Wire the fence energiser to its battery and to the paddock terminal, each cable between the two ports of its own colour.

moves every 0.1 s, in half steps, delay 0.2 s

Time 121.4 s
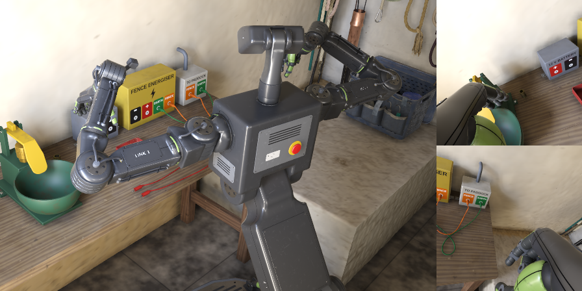C533 R585713713483598497475499597015t515526624i515569625m506543574r490540566l479539560e661701673 L431713614510598514580500440096t515512623i521394624m504394625r487393622l472396602e440701520

B496472430
B497474435
B497477441
B497479448
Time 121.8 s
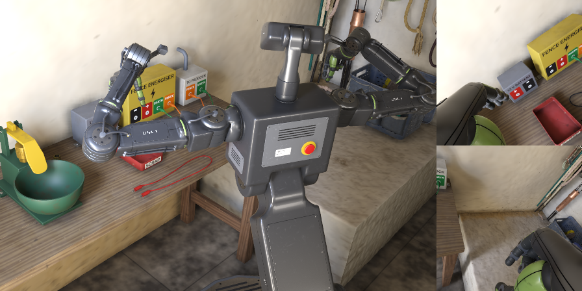C533 R623713708482598500497499600015t515526624i515569625m506543574r490540566l479539560e689701652 L451713646513599511565500424096t515512623i521394624m504394625r487393622l472396602e439701553

B497482455
B498485462
B499488469
B499491477
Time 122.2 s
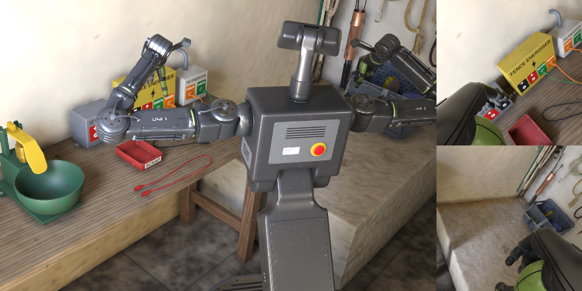C533 R648713700483598503512499599015t515526624i515569625m506543574r490540566l479539560e705701634 L469713665515599509553500415096t515512623i521394624m504394625r487393622l472396602e443701576

B499494486
hold
hold
hold
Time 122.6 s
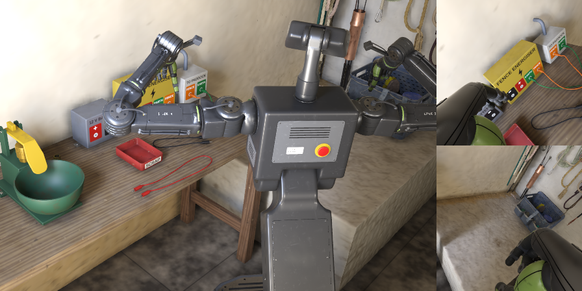C533 R658713696483598504518499598015t515526624i515569625m506543574r490540566l479539560e712701624 L476713672515599508548500412096t515512623i521394624m504394625r487393622l472396602e446701587

hold
hold
hold
hold
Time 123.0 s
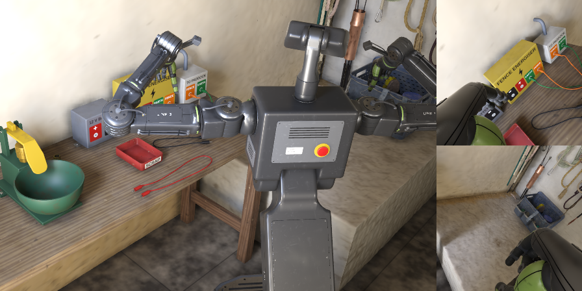C533 R657713696483599504518499598015t515526624i515569625m506543574r490540566l479539560e712701624 L476713671515598508548500412096t515512623i521394624m504394625r487393622l472396602e446701587

Li499500500m500507500r500502500
Li497500500m500533494r500520501l501508504
Li495500500m501555473r501552487l503537506
Li495500500m502550457r502562457l507561486
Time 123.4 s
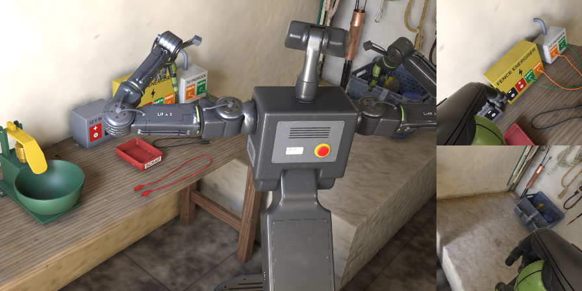C533 R657713696483598504518499598015t515526624i515569625m506543574r490540566l479539560e712701624 L476713671515598508548500412096t515512623i520394624m504399625r488395622l472396602e446701587

Lm502526461r502540448l506552460
Lm501508479r502513462l504525456
Lm500502493r501501488l500503475
Lm500501495r500500498l501500492
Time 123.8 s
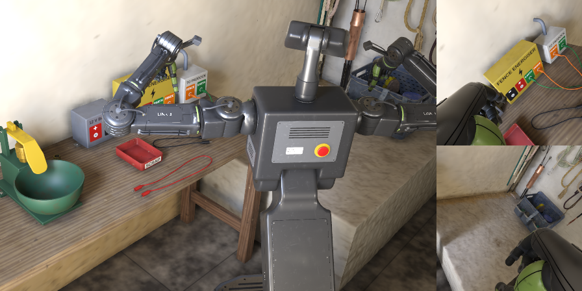C533 R657713696483598504518499598015t515526624i515569625m506543574r490540566l479539560e712701624 L476713671515598508548500412072t515512623i515395624m506455581r490460575l479461578e446701587

L501500502t500496501i500508501m500500496r500500497l500500495
L505510505t500488502i500517502l500500496
L511524511500502500500t500487501i500516501
L523546523500504500500t500488500i500513500
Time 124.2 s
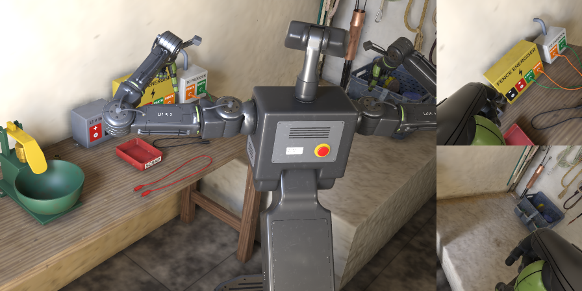C533 R657713696483598504518499598015t515526624i515569625m506543574r490540566l479539560e712701624 L476713672515598508548500412066t515510624i515400625m506457575r490460568l479461561e446701587

L534566534501506498500t500490500i500512500
L540584541501508498500t500489500i500512500
L544594546501510498500t500488500i500512500
L548598547501510498500t500490500i500511500
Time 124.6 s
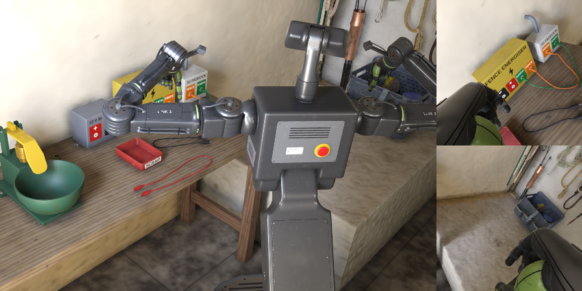C533 R657713696483598504518499598015t515526624i515569625m506543574r490540566l479539560e712701624 L482725677516598508545500410041t515494625i515419625m506457574r490460566l478461560e446701588

L548598547501508498500t500491500i500505500
L548596545501508498500t500491500i500504500
L546596546502508499500t500498499i500505499
L546596546504508499500t501483496i502521494m500500498r500499498l501500498e506516575
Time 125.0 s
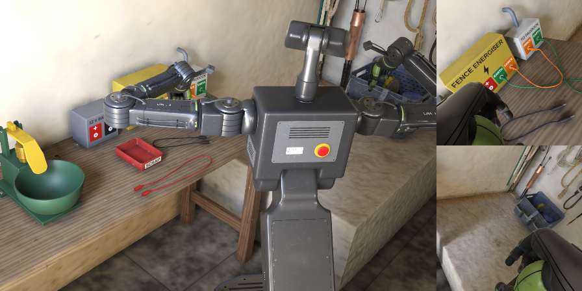C533 R657713696483598504518499598015t515526624i515569625m506543574r490540566l479539560e712701624 L492746687519598507538499407023t515481625i515430625m506457574r490460566l478461560e445701598

L545594544503508497500t500497499i500503499m500499500r500499500l501500500
L537584537501508498500t501482496i502513496m500500498r500500498l500500498
L530574527t499504502i498489503m500500501r500500501l500500501
L519550516502502499500
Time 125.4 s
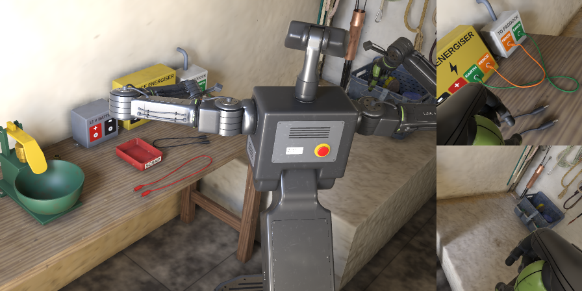C533 R658713696483598504518499598015t515526624i515569625m506543574r490540566l479539560e712701624 L502767697521598506532499405007t516471623i516441623m506456573r490459566l479461559e446705614

L510528506
L502512501i500496501
hold
hold
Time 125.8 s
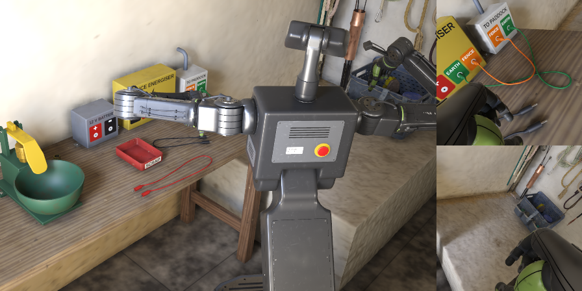C533 R658713696483598504518499598015t515526624i515569625m506543574r490540566l479539560e712701624 L506777700522597506530500405014t515473624i515433625m506456574r490460566l479461560e448709622

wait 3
L496500499
hold
hold
L498498499
hold
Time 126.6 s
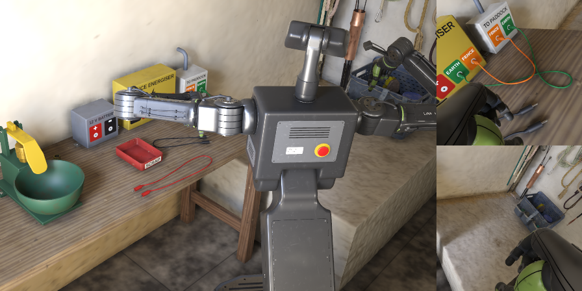C533 R658713696483598504518499598015t515526624i515569625m506543574r490540566l479539560e712701624 L505777700522597507530500405015t515474625i515432626m506456574r490460566l479461560e448710622

L500498500
L503506503
L506514507
L511530511
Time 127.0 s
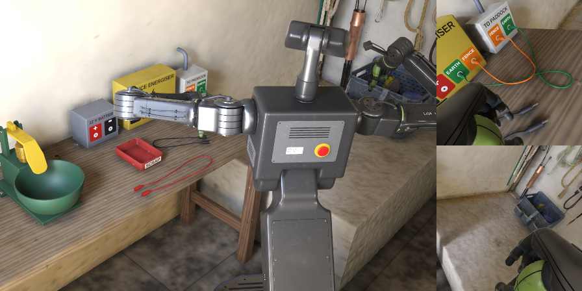C533 R658713696483598504518499598015t515526624i515569625m506543574r490540566l479539560e712701624 L505777700522597507530500405015t515474625i515432626m506456574r490460566l479461560e448710622

L515542517
L515548517e515520533
L512542513e517516533
L508530508e509512518
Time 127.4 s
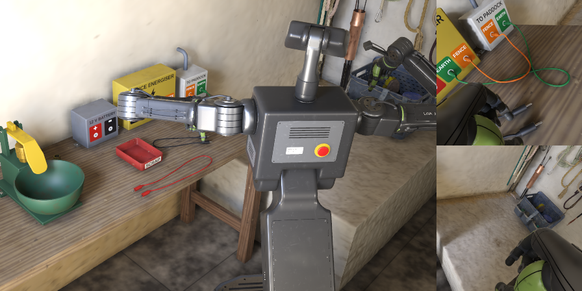C533 R658713696483598504518499598015t515526624i515569625m506543574r490540566l479539560e712701624 L508784703522597507530500405015t515474625i515432626m506456574r490460566l479461560e450713626

L502518501
hold
hold
hold
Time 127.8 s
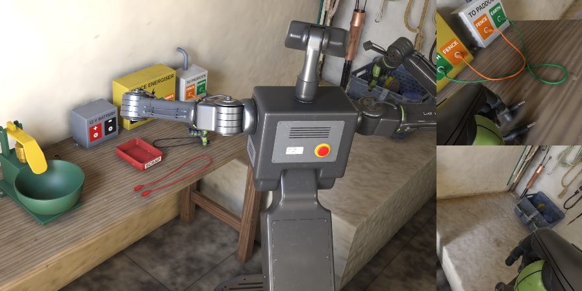C533 R658713696483598504518499598015t515526624i515569625m506543574r490540566l479539560e712701624 L509790705522597507530500405015t515474624i515433626m506456574r490460566l479461560e452716630

L503502495t501495500i500504500
L508500492t501494500i500505500
Lt500494500i500506500
Lt500495500i500507500
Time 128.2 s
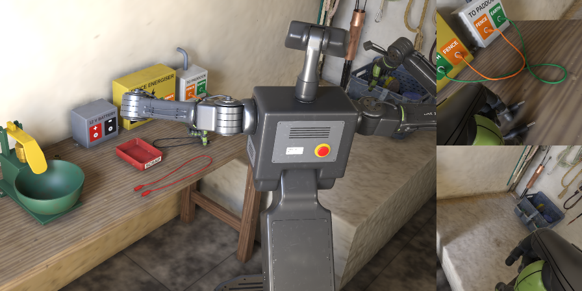C533 R658713696483598504518499598015t515526624i515569625m506543574r490540566l479539560e712701624 L510790705522597507530500405012t515472625i515434626m506457574r490460566l479461560e452716631

Lt500496500i501507500
Lt500495500i501507500
Lt500495500i501508500
Lt500495498i501508497
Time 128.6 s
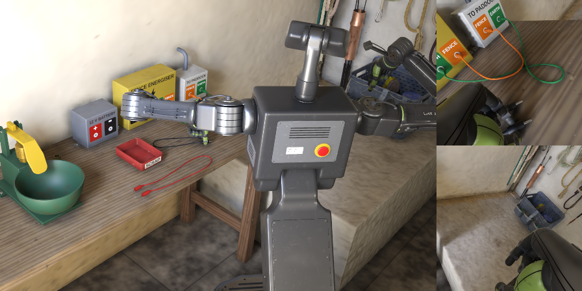C533 R658713696483598504518499598015t515526624i515569625m506543574r490540566l479539560e712701624 L510790704522597507530500405003t515466625i516440626m506457574r490460566l479461560e452716631

Lt501487495i502515494m500500497r500500497l500500498
Lt502478491i504522489
Lt502476490i504522490m500500497r500500497l501500497
Lt503476490i504522490m500500497r500500497
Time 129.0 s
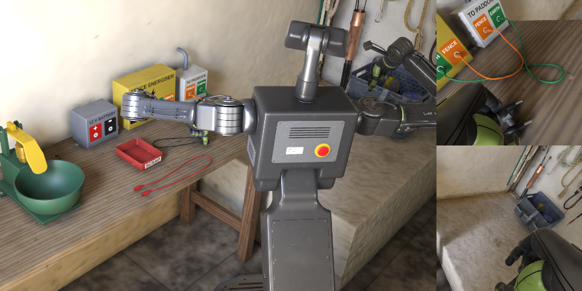C533 R658713696483598504518499598015t515526624i515569625m506543574r490540566l479539560e712701624 L510790704522597507530500405001t515466624i516443626m506456572r490460565l479461559e452716631

L499500498t502480493i502519492m500500497l501499497
Lt502487496i501512496m500500497r500500497
Lt502488496i502511496m500500497r500500497l500500498
Lt502485495i502514495m500500497l500500498
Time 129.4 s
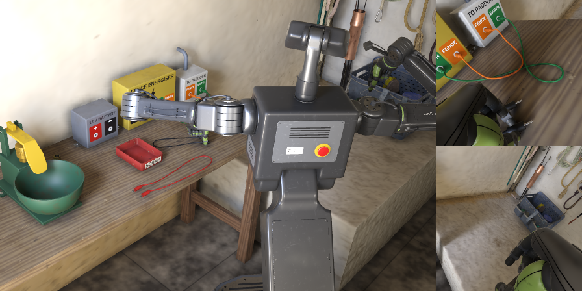C533 R658713696483598504518499598015t515526624i515569625m506543574r490540566l479539560e712701624 L511790704522597507530500405000t515465624i516444626m506456569r490460561l479460555e452716631

Lt503482494i503518493m500500497r500499497l500500498
L498494499t503480493i503520492m500500497l500499498
L498486499500498500500t503477491i504522490r499499498
L491472498500492500500t503479492i503519492m500499498r499499499l500499499
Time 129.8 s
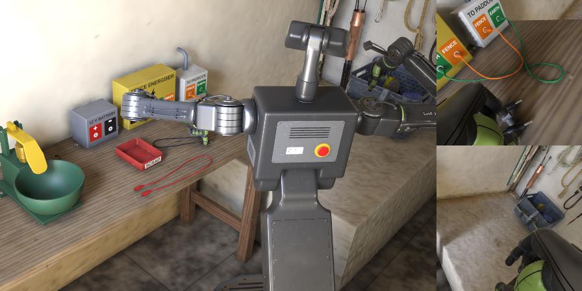C533 R658713696483598504518499598015t515526624i515569625m506543574r490540566l479539560e712701624 L511790704522597507530500405000t515465624i516443626m506456565r491459558l479460553e452716631

L482464495498484501500t502486496i502512496r499499499l500499499
L467462493498470501500t503489497i502510497r500499499
L454462490498458499500r500499499
L444464486497452497500i502511496r500499499
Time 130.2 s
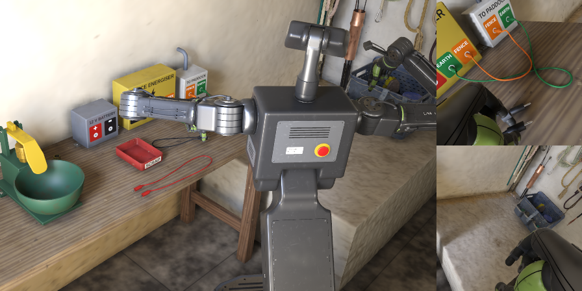C533 R658713696483598504518499598015t515526624i515569625m506543574r490540566l479539560e712701624 L508784703521598508539499408001t515465624i516443626m506455563r490458556l478459551e451714629

L440464485497448497500t502486495i502514495
L438466486496446499500t501484494i502516494
L438470486496446499500t502482493i503518493e496486493
L436478486497446497500t502480493i504520492e495486491
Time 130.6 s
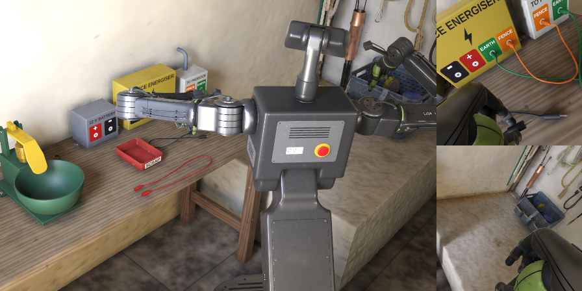C533 R657713696483598504518499598015t515526624i515569625m506543574r490540566l479539560e712701624 L495776701519597513569496428001t516465624i516443626m506455563r490457556l478458551e450712625

L434486485497446497500t502482494i503518493e495488491
L431492484497446497500t502485495i500516494
L431496484499446496500t504491497i496512495
L431498484499446496500t505490497i500511496
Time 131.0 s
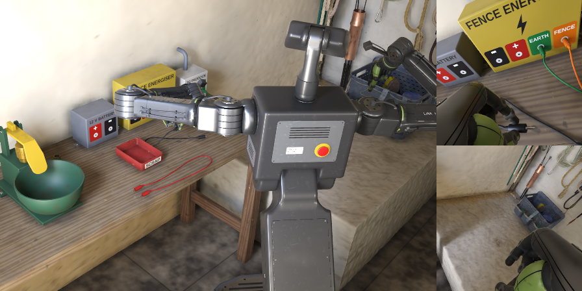C533 R658713696483598504518499598015t515526624i515569625m506543574r490540566l479539560e712701624 L481772698515597518592492462000t513463624i519443626m506455563r490457556l478458551e449709623

L431498484499446498500
L433500483499446498500
L433502483499446496500
L434504479501446496500
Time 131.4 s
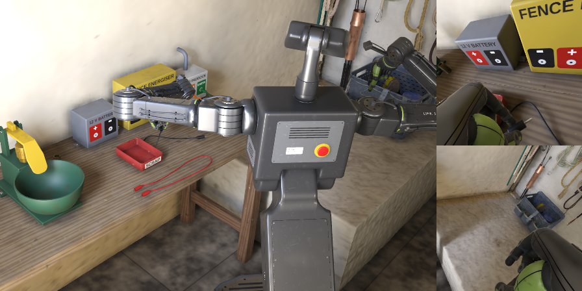C533 R657713696483598504518499598015t515526624i515569625m506543574r490540566l479539560e712701625 L466772695510597523599490501001t517465624i516443626m506455563r490457556l478458551e448709620

L435506476501446498500
L437508474501446498500
L438510471501446498500t500489496
L441512475501450498500e499496496
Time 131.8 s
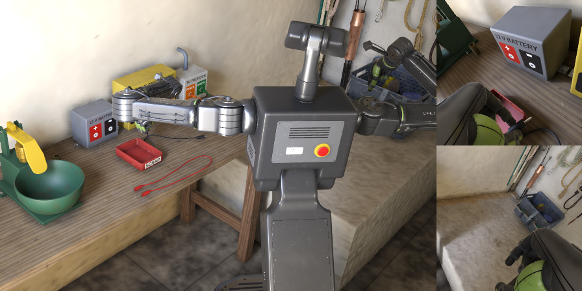C533 R657713696483598504518499598015t515526624i515569625m506543574r490540566l479539560e712701625 L452774690503597526590486541001t517465624i516443626m506455563r490457556l478458551e447709619

L445516480501456498500
L452516492502468499500
L463516502502480499500t499488496i502512495
L475512507502490499500
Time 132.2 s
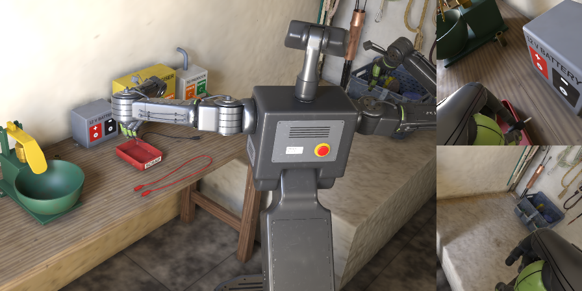C533 R657713696483598504518499598015t515526624i515569625m506543574r490540566l479539560e712701624 L439777685496596527570483570001t517465624i516443626m506455563r490457556l478458551e447709618

L486508508i502512496
hold
hold
hold
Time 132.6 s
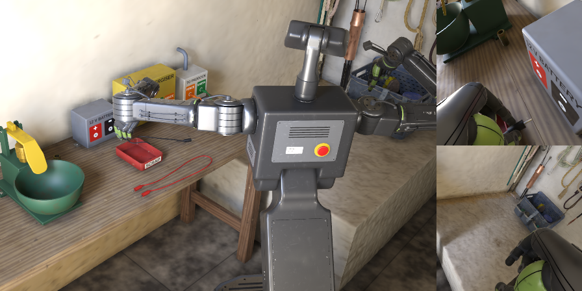C533 R657713696483599504518499598015t515526624i515569625m506543574r490540566l479539560e712701624 L434780687495596528565483574001t516464624i516443626m506455563r490457556l478458551e448710620

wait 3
L502498499
hold
hold
L497498503
L489498507500502500500t501490497i502512496
